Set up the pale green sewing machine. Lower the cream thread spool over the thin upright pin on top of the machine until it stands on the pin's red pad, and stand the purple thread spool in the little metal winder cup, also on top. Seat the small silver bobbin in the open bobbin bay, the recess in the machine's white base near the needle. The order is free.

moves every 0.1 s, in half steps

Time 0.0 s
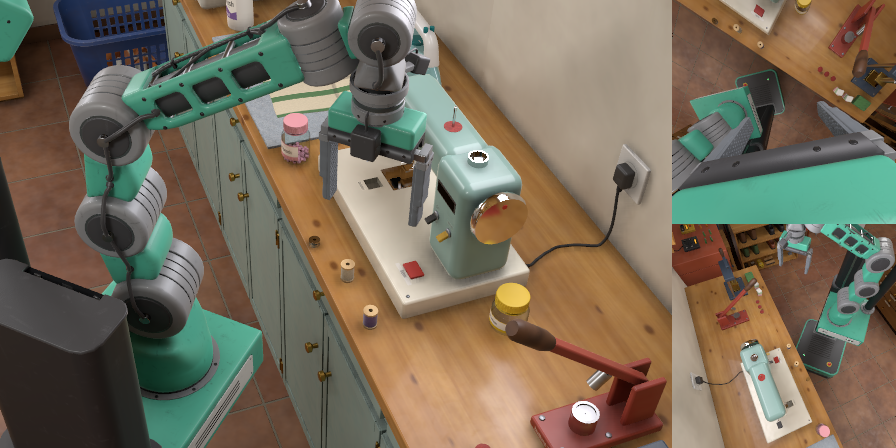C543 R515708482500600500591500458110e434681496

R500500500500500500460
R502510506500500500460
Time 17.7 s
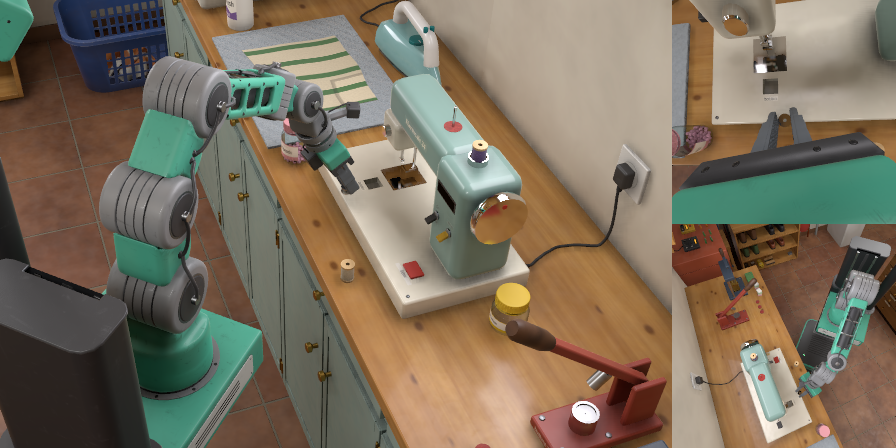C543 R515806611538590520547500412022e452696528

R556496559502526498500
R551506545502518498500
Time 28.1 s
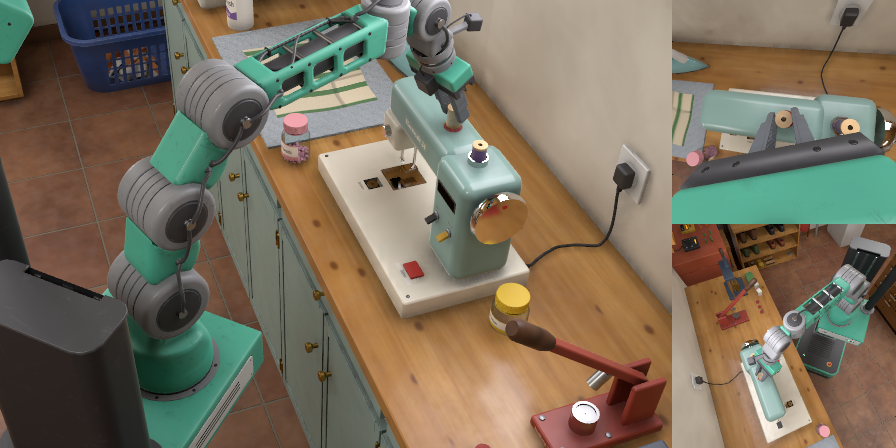C543 R560751594533590527563500422026e465692517

R500508500
hold
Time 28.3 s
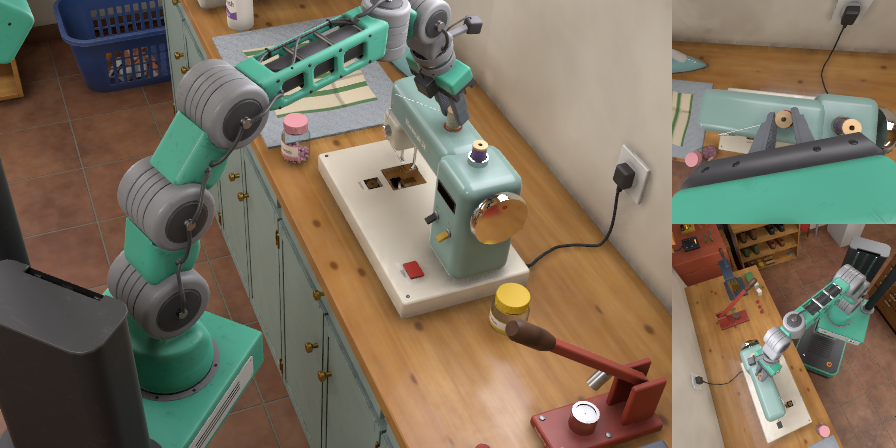C543 R560752594533590527563500422026e465692517

hold
R500500500500500500520
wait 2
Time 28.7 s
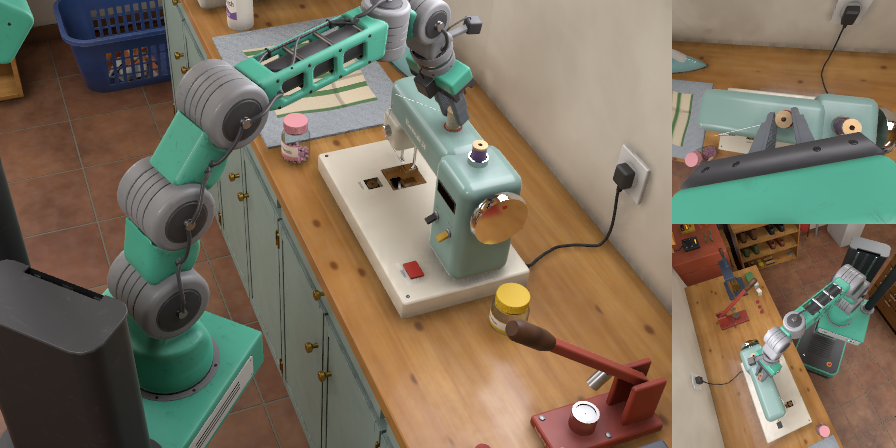C543 R560752594533590527563500422026e465692517

hold
hold
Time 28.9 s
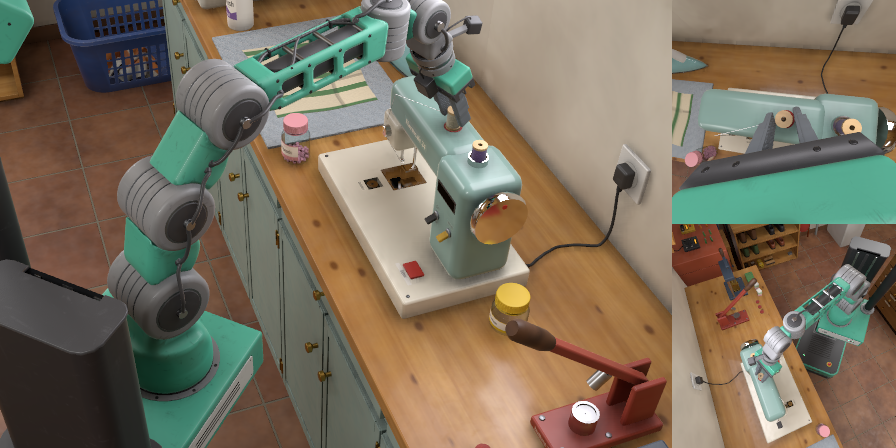C543 R560752594533590527563500422036e465692517

hold
hold
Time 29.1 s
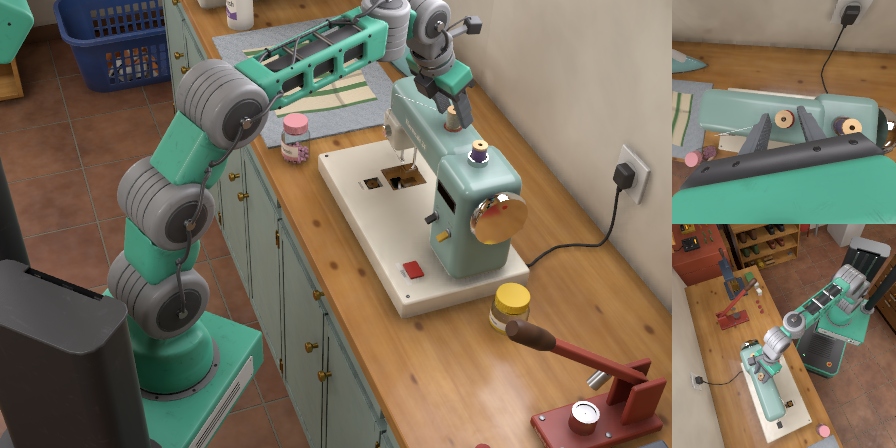C543 R560752594533590527563500422046e465692517

hold
R498498498
R489488491
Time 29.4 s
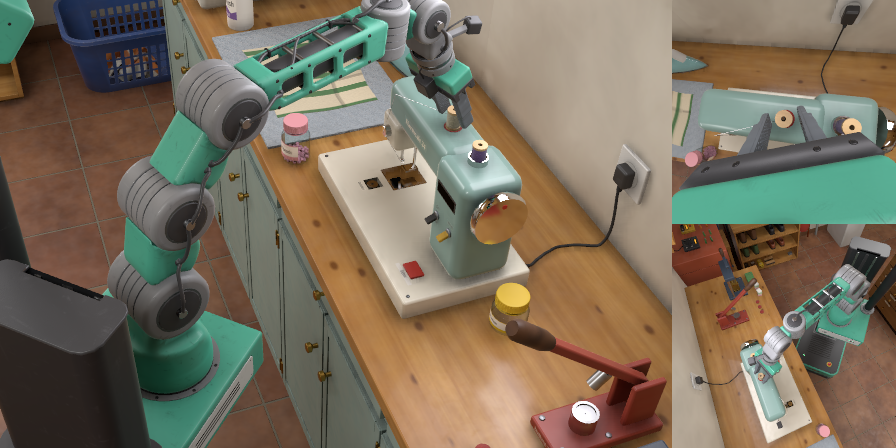C543 R559752594533590527563500422046e465691517

R477474481
R460450468
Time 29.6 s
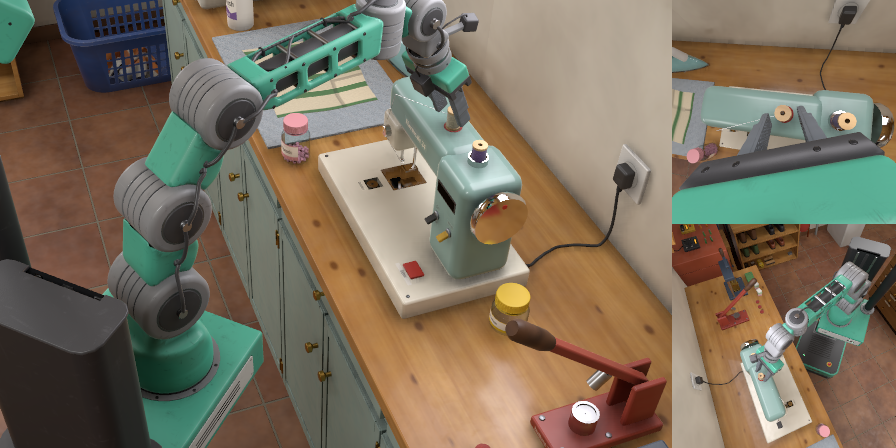C543 R557749592533590527563500422046e463690515

R448436459498500500520
R445430457
